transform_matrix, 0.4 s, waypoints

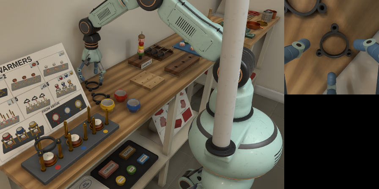R 598 44 59, -1 0 -100, 100 -1 -1, 81, tips 0 -49 147, 42 25 146, -41 24 146. Base. Camera -229 873 737, 45 -70 -55, -81 -58 6
matrix: 0.013 1.000 -0.012 0.598 1.000 -0.013 0.003 0.044 0.003 -0.012 -1.000 0.059; gripper: 0.081; thumb: 0.000 -0.049 0.147; index: 0.042 0.025 0.146; middle: -0.041 0.024 0.146
base: 0.000 0.000 0.000

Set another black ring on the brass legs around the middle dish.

matrix: 0.013 1.000 -0.006 0.604 1.000 -0.013 0.003 0.046 0.003 -0.006 -1.000 0.015; middle: -0.042 0.024 0.146
